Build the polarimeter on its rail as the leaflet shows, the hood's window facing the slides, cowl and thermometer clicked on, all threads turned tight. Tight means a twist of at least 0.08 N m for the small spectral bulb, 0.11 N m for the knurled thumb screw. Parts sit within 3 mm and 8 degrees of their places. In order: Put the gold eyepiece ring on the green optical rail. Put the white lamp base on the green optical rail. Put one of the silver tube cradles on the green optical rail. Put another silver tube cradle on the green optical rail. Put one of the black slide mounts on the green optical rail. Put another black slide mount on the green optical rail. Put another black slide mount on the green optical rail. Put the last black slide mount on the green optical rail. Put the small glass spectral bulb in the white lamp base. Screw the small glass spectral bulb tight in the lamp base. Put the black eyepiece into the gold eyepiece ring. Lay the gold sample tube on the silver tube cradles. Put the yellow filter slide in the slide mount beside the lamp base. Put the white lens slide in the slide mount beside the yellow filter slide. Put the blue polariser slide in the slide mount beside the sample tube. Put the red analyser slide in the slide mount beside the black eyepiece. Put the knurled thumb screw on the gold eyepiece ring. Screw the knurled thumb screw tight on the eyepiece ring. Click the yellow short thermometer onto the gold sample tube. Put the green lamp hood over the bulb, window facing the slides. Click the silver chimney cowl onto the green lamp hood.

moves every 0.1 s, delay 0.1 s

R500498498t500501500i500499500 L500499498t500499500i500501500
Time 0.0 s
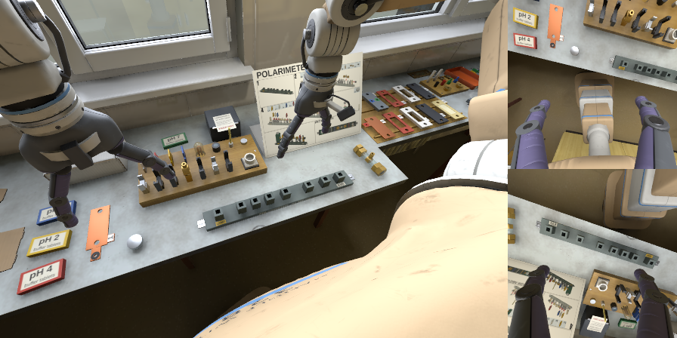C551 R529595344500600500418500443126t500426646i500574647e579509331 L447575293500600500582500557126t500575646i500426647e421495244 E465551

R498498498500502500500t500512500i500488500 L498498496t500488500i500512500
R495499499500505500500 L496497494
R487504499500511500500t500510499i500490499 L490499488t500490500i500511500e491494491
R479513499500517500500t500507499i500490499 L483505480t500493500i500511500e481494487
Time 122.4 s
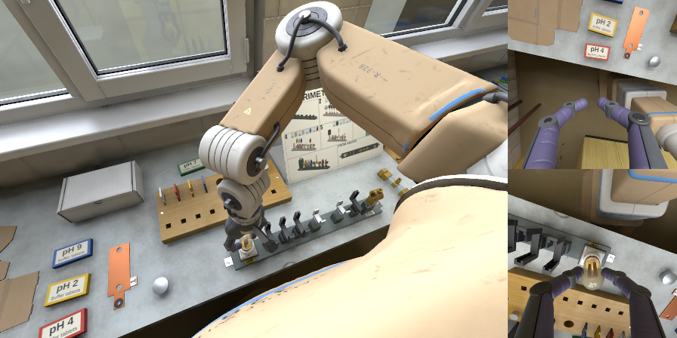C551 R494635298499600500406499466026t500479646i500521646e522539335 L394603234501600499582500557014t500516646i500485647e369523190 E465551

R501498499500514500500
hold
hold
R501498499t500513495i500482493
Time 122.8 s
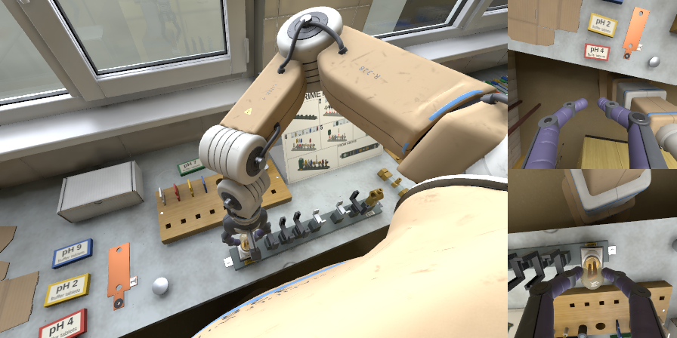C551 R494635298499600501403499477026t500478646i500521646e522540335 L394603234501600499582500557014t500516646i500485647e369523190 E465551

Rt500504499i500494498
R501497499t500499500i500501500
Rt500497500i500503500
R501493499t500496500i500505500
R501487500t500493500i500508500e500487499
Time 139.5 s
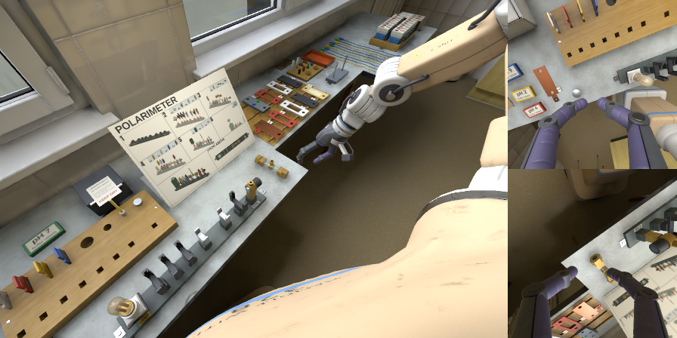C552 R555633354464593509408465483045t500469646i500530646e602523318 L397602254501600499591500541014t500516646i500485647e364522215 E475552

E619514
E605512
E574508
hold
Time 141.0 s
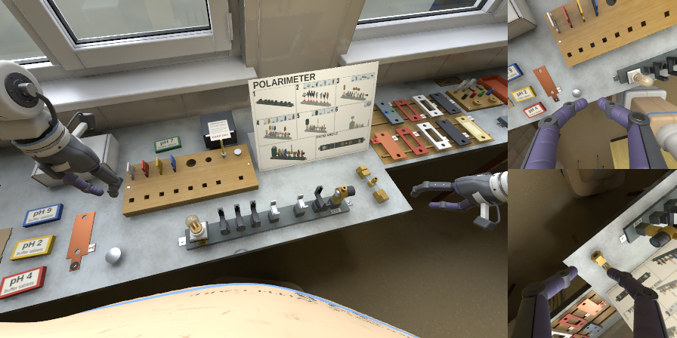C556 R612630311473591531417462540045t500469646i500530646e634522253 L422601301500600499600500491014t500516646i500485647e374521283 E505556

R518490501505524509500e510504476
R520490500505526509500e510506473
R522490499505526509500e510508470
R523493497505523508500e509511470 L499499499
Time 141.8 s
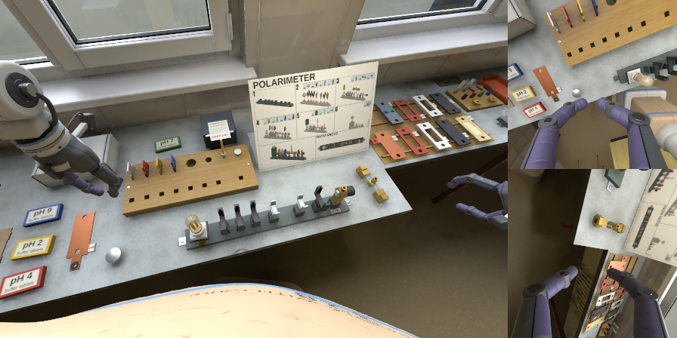C556 R631629309484581556461443572045t500469646i500530646e641532229 L422601301500600499600500491014t500516646i500485647e374521284 E505556

R508513490499502497500e501525483
R497517494
R487519498498497499500e499534494 Le501500501
R478519503498494499500e497536501
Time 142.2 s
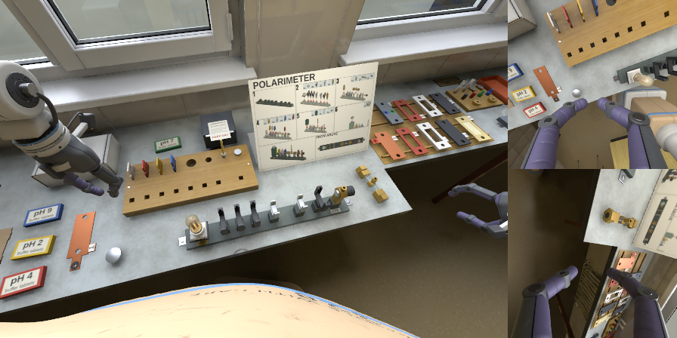C556 R630635307485582555459445573045t500469646i500530646e641543224 L422601301500600499600500491014t500516646i500485647e374521284 E505556

R468516511499490500500e495536510
R463514514499487499500e494532517
R459510518499484498500e493527524
R457505520499481496500e491524530
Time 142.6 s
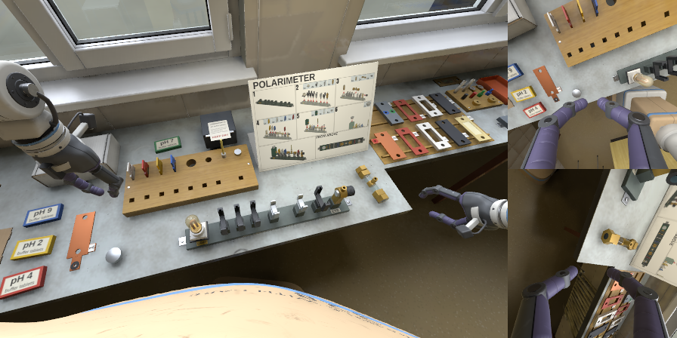C556 R613642314475584549443447563045t500469646i500530646e638556230 L422601301500600499600500491014t500516646i500485647e374521284 E505556

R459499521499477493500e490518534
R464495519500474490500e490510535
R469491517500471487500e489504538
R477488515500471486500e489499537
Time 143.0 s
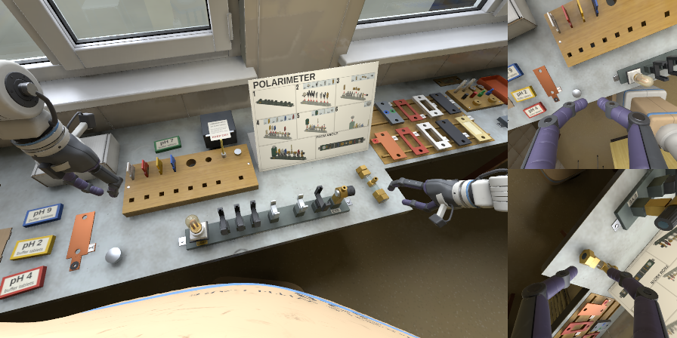C556 R599641322472588538416458535045t500469646i500530646e635561244 L422601301500600499600500491014t500516646i500485647e374521283 E505556

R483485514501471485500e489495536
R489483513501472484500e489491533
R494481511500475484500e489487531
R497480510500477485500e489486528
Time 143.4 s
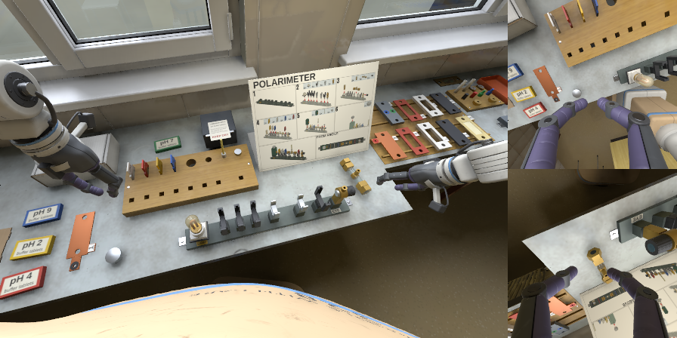C556 R595635326478593530403476502045t500469646i500530646e631557257 L422601301500600499600500491014t500516646i500485647e374521283 E505556

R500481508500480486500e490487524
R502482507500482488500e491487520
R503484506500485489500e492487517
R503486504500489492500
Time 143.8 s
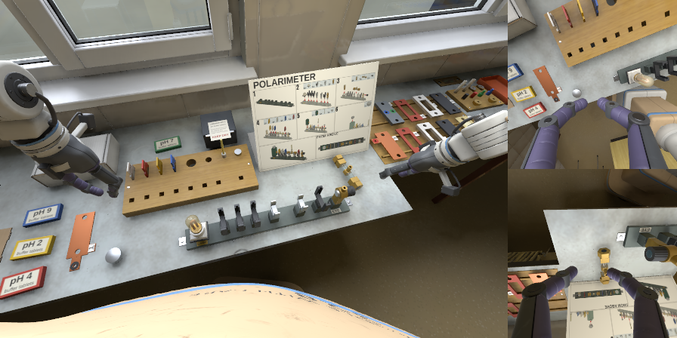C556 R596628330489596525403495474045t500469646i500530646e628552265 L422601301500600499600500491014t500516646i500485647e374521283 E505556

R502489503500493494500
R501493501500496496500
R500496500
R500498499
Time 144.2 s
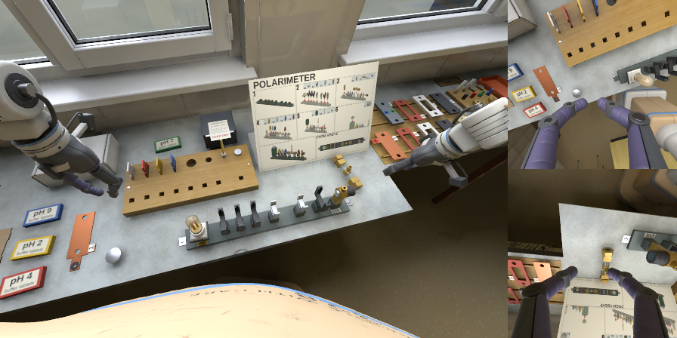C556 R597626331492597525405500469045t500469646i500530646e626549267 L422601301500600499600500491014t500516646i500485647e374521283 E505556

R500499499500500500500
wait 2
R498498501
R495497504
R487503511
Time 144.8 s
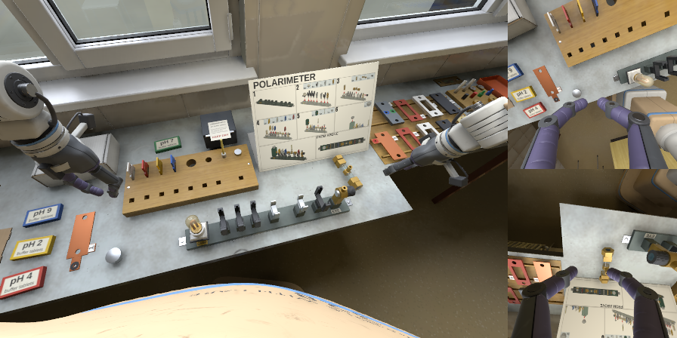C556 R596626332492597525405500469045t500469646i500530646e626550268 L422601301500600499600500491014t500516646i500485647e374521283 E505556

R479511518
R472518525500499500500
R468521530
R470521528
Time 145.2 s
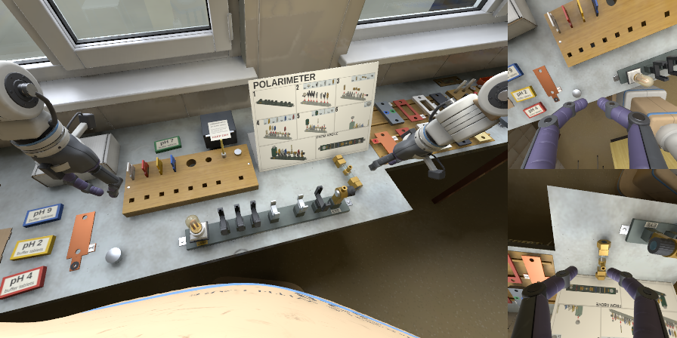C556 R586633342491597524405499468045t500469646i500530646e615553279 L422601301500600499600500491014t500516646i500485647e374521283 E505556

R475521523
R484517513500499499500
R493513505
R499507500501500500500
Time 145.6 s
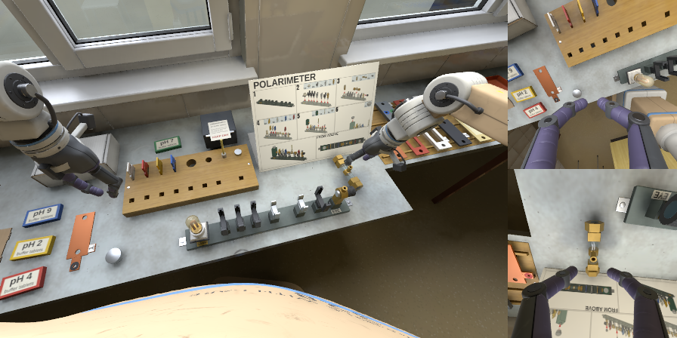C556 R579640349492597523406500467045t500469646i500530646e604557285 L422601301500600499600500491014t500516646i500485647e375521283 E505556

hold
hold
hold
hold
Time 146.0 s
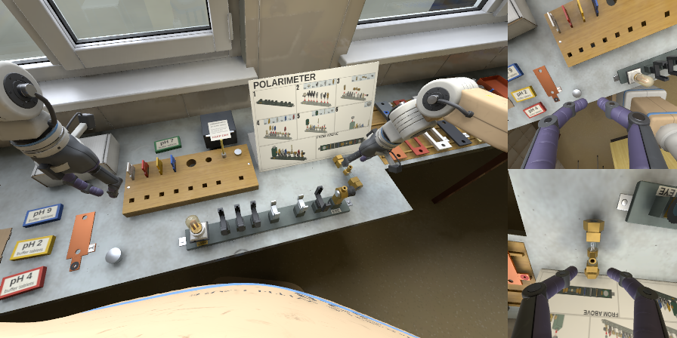C556 R579642349492597524405500467045t500469646i500530646e604558285 L422601301500600499600500491014t500516646i500485647e375521283 E505556

hold
R501499498
hold
R501499498
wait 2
R500502498
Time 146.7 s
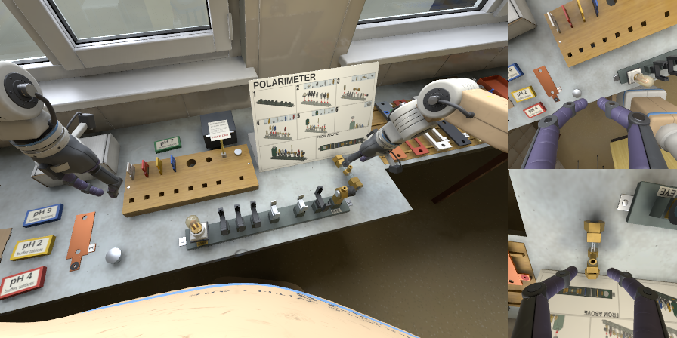C556 R579642349492597524405500467045t500469646i500530646e604558285 L422601301500600499600500491014t500516646i500485647e375521283 E505556

R500508498
R500517498
R500523498
R500523498
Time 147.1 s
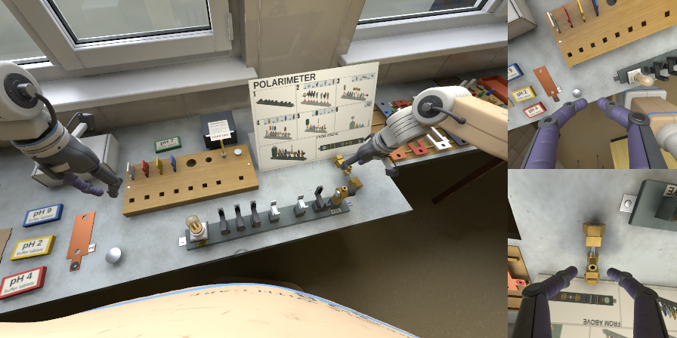C556 R579650349492597524405500467045t500469646i500530646e602561285 L422601301500600499600500491014t500516646i500485647e375521283 E505556

R500520499
R501515499
R500510499
R500504498
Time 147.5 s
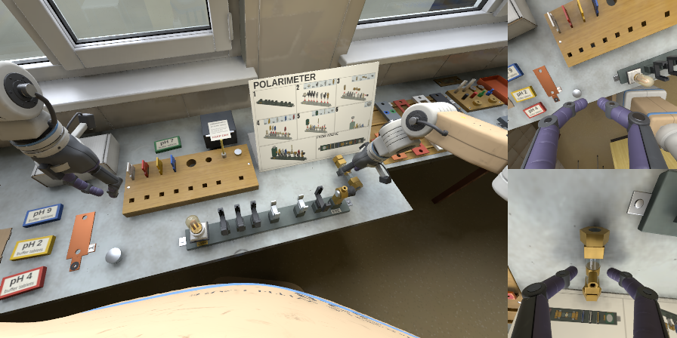C556 R579656349492597524405500467045t500469646i500530646e599565285 L422601301500600499600500491014t500516646i500485647e375521283 E505556

hold
hold
R500500499t500505500i500495500
R499501499
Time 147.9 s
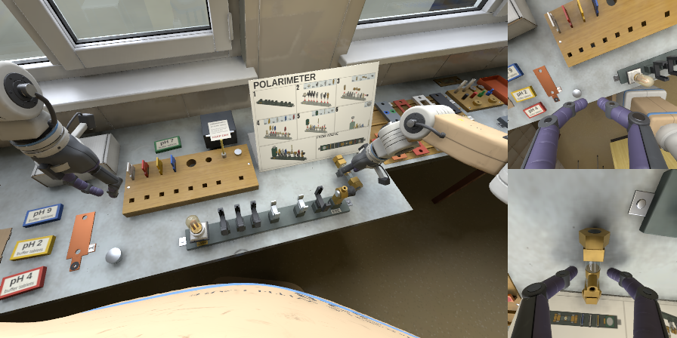C556 R579657349492597524405500467040t500472646i500528646e599565285 L422601301500600499600500491014t500516646i500485647e375521283 E505556

R499501498t500505500i500495500
Rt500505500i500495500
Rt500505500i500495500
Rt500505500i500495500
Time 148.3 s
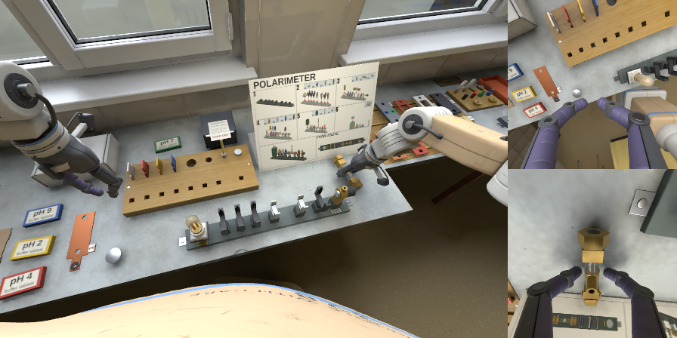C556 R579657349492597524405500467029t500477646i500523646e599565285 L422601301500600499600500491014t500516646i500485647e375521283 E505556

Rt500505500i500495500
Rt500505500i500495500
Rt500505500i500495500
Rt500499500i500495500
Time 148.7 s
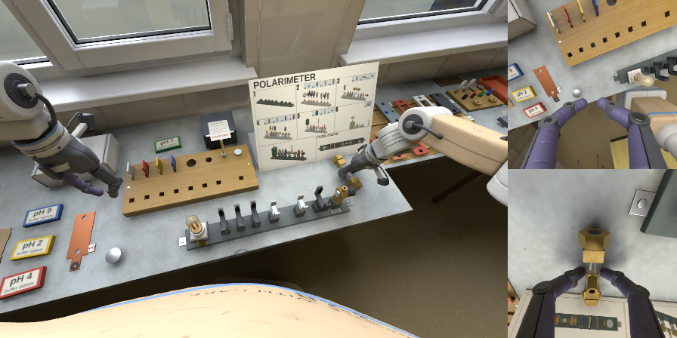C556 R579657349492597524405500467019t500482646i500517647e599565285 L422601301500600499600500491014t500516646i500485647e375521283 E505556

Rt500509497i500486495
R500498499501499500500t500519491i500473487
R500494499t500528486i500464479
R500487498500498500500t500526486i500465479
R499476497499493499500t500526487i500464479
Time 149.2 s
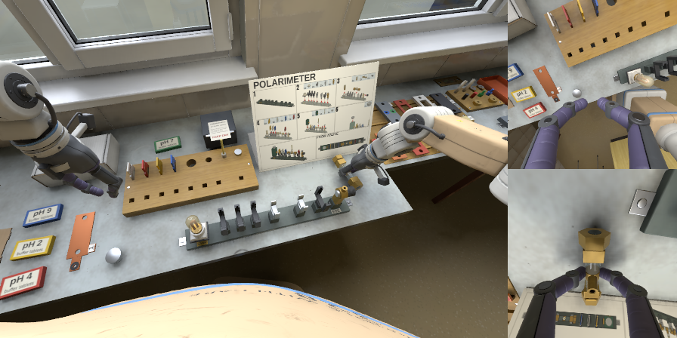C556 R578654349491597524406500465015t500484645i500516646e600564284 L422601301500600499600500491014t500516646i500485647e375521283 E505556

R497466496499488499500
R491457493498484499500
R485451488498480498500
R477453483498479498500e503472507
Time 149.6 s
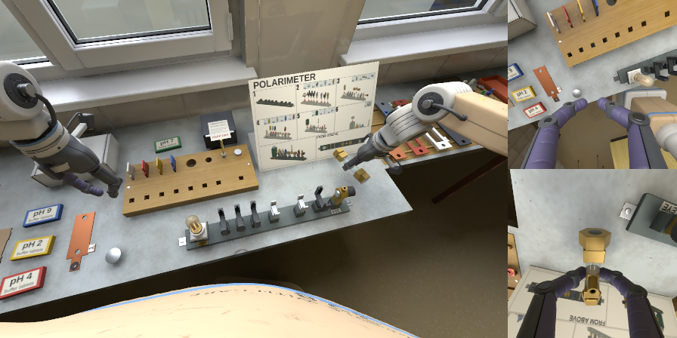C556 R574637345488597520418502442015t500485645i500516646e604555285 L422601301500600499600500491014t500516646i500485647e374521283 E505556

R471457479498479499500e500473507
R466462475498479499500e497473507
R463465473498479499500e494470507
R460473470498479500500e490468509
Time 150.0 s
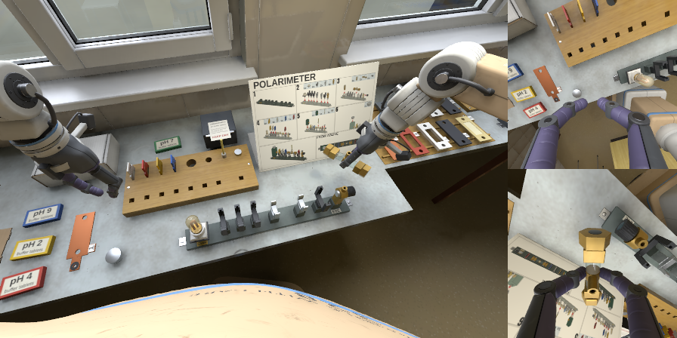C556 R561623337486598514436502423015t500485645i500516646e605544287 L422601301500600499600500491014t500516646i500485647e375521283 E505556

R458479469498478501500e486471509 Le501499501
R456487467498473501500e483480509
R455496466498468501500
R456504468499468502500
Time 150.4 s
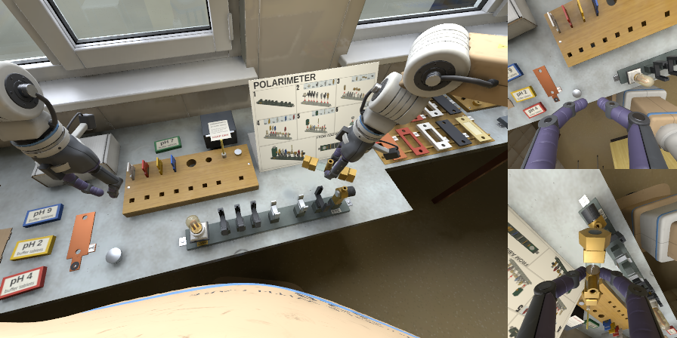C556 R543619324481598506469500405015t500485645i500516646e599536291 L422601301500600499600500491014t500516646i500485647e375521283 E505556

R458510469499469503500
R461513471500470504500
R466514474500473504500
R478516482500480503500
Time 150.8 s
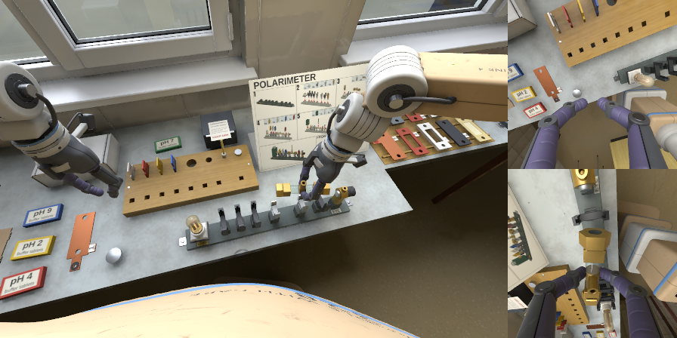C556 R527624312477597497512499401015t500485645i500516646e590539294 L422601301500600499600500491014t500516646i500485647e375521283 E505556

R490518491500488502500
R498515497501495502500
R501510498
R502504499500500500500
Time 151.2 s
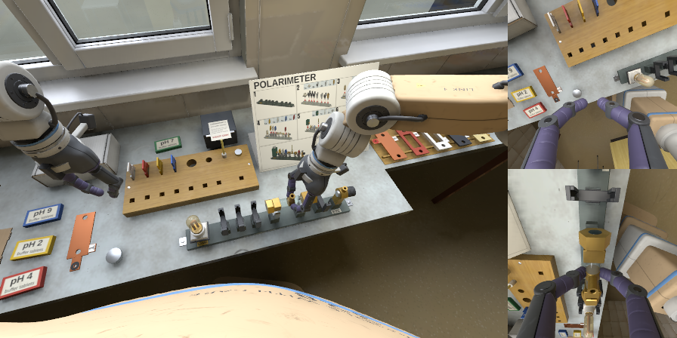C556 R524631310475597494523500403015t500485645i500516646e588544294 L422601301500600499600500491014t500516646i500485647e375521283 E505556

R501500499500500500500
hold
hold
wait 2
Ri500463478
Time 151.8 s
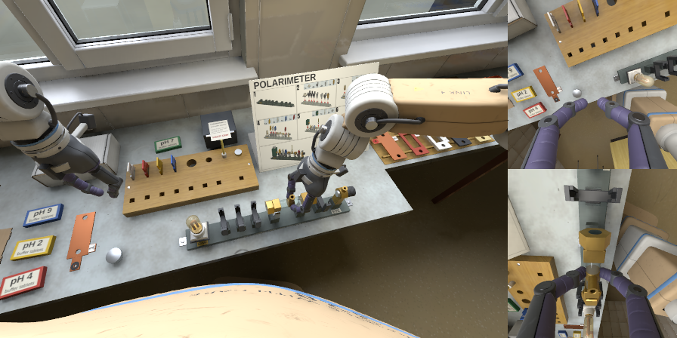C556 R524632310475597494523500403015t500485645i500516646e587544295 L422601301500600499600500491014t500516646i500485647e375521283 E505556

hold
R502498499
hold
R501499499
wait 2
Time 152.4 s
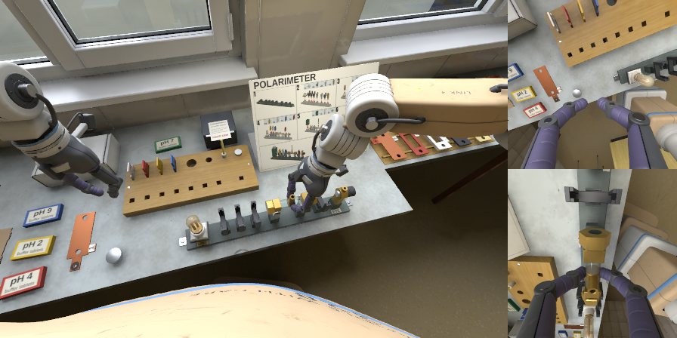C556 R524632310475597494523500403015t500485645i500516646e587544295 L422601301500600499600500491014t500516646i500485647e375521283 E505556

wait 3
R502499501499500501500
R502501503498499501500
R502503502
R501505500
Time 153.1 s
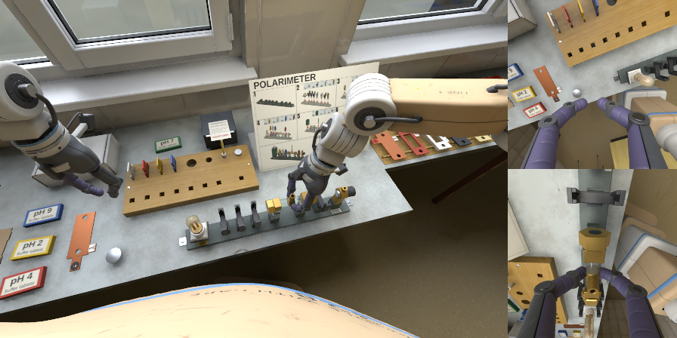C556 R524633311474596492524498403015t500485645i500516646e587545295 L422601301500600499600500491014t500516646i500485647e375521283 E505556

R501507499
R501508498
R501508498
R501507499
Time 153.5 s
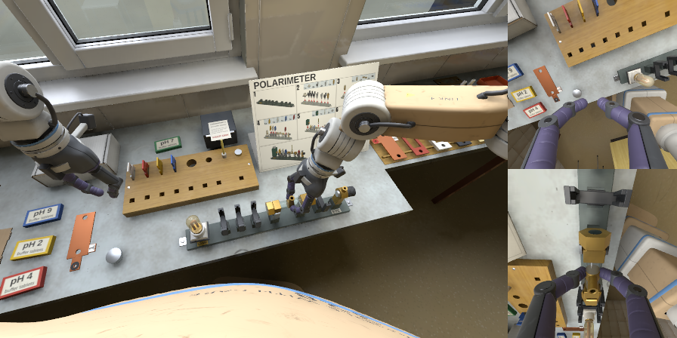C556 R524637311475596492524498403015t500485645i500516646e586548294 L422601301500600499600500491014t500516646i500485647e375521283 E505556

R501504499
hold
hold
Rt500513495i500480491 L501498502500499500500
R500498499t500501500i500499500 L501500506500498500500
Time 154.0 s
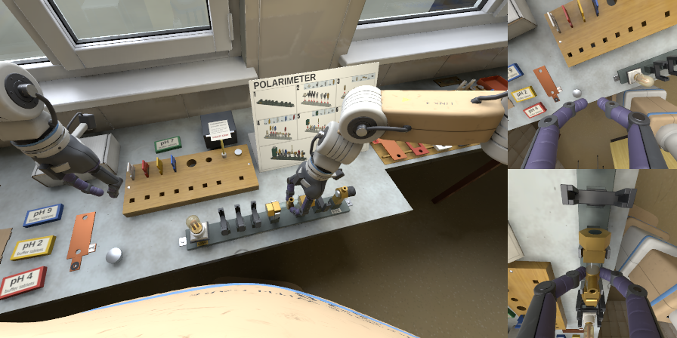C556 R524638311474596492524498403015t500484645i500516646e586548294 L422601301500600499600500491014t500516646i500485647e375521283 E505556

Rt500498500i500502500 L500507514500497500500e508496506
R501498499t500496500i500504500 L500515522500496500500e510498510
R501493499t500492500i500507500 L500522532501494500500e513506515
R502486499t500492500i500507500 L500527538501493500500
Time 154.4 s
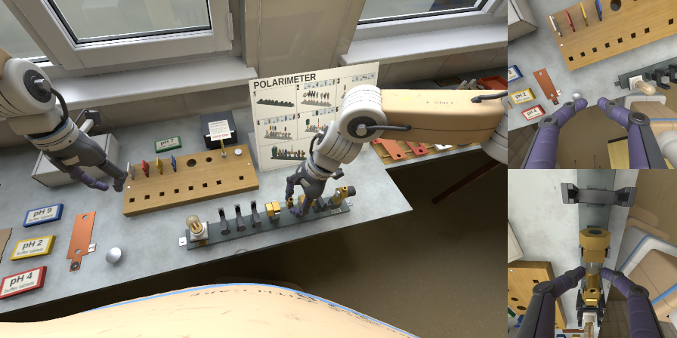C556 R524637311474596492524498403025t500479646i500521647e586548295 L422607311500600498600500498014t500516646i500485647e379521287 E505556

R503476498500500499500t500495500i500505500 L499529541501493500500
R507466495500500498500i500502500 L499530542502492500500
R520462490501500496500e515471496 L499530542502492500500
R534463485501500495500e524470491 L500531542502492500500
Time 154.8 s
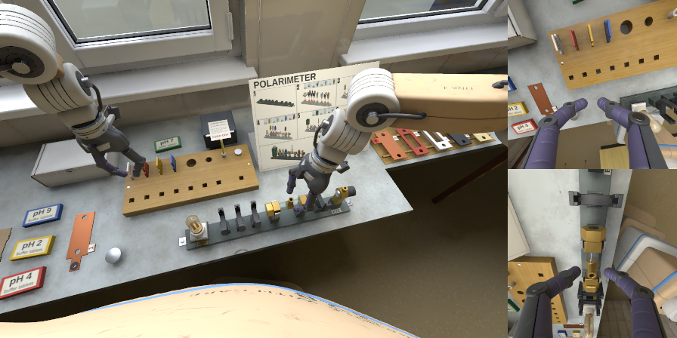C556 R526626310476597493524499403035t500474646i500525647e590539294 L421618326500600498600500507014t500516646i500485647e387528295 E505556

R546471481501500495500 L500531543502493501500
R552481478501500495500 L500531542502493501500
R554485478501500495500e537478478 L500529539502493500500
R554487477500500494500e535477476 L500527532502494500500
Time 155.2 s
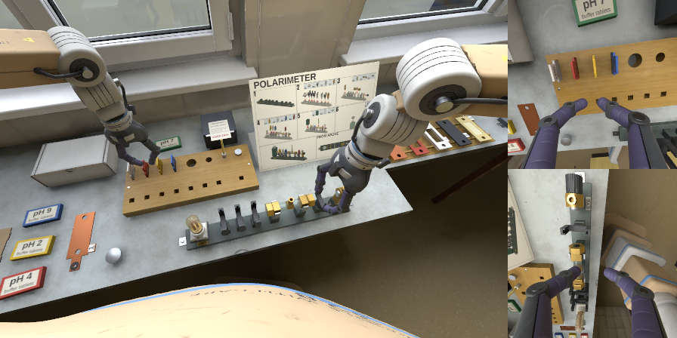C556 R548615302484599496523500403035t500474646i500525647e606530286 L420634346500600499598501519014t500516646i500485647e400537304 E505556

R553486477500500494500e532478473 L500524520502496500500
R553486477501500494500e532480469 L501521508502497500500
R553486477501499494500e529485467 L501516501
R552487478500499493500e526485467 L501510499
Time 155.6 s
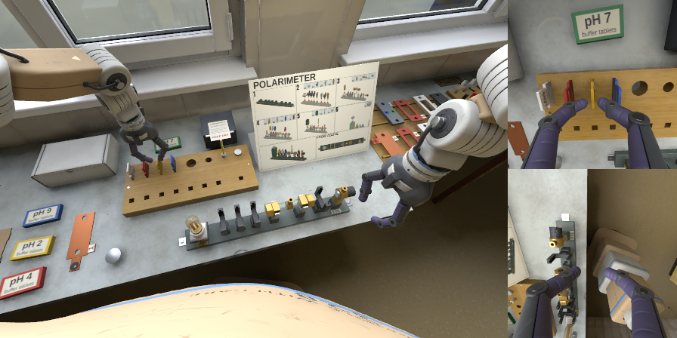C556 R567611294491600498523500403035t500474646i500525647e620522273 L420642352500600500597500523014t500516646i500485647e407545306 E505556

R547490480500500494500e522488468 L500505499
R536495484501500495500
R523502489500500496500
R510507495500500497500
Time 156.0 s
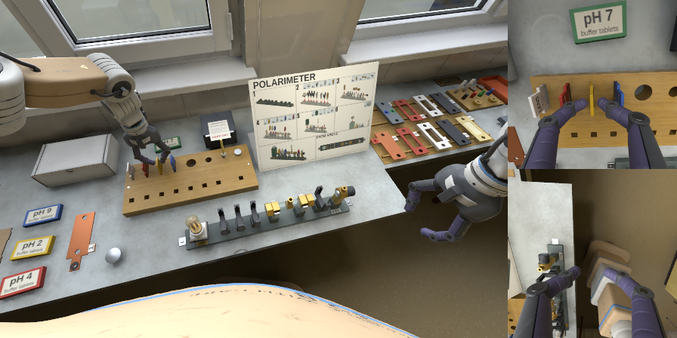C556 R585608287498600499524500403035t500474646i500525647e628519261 L420645353500600500597500523014t500516646i500485647e408546306 E505556

R503506498
hold
hold
hold
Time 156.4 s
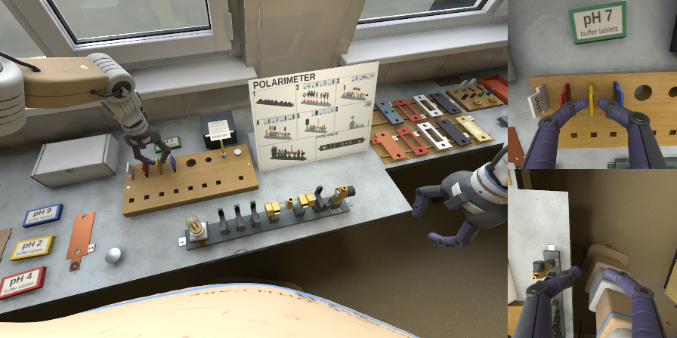C556 R586610286500600499524499403035t500474646i500525647e628520262 L420645352500600500597500523014t500516646i500485647e408546306 E505556

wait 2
R498499500
L499499497
R498498499
hold
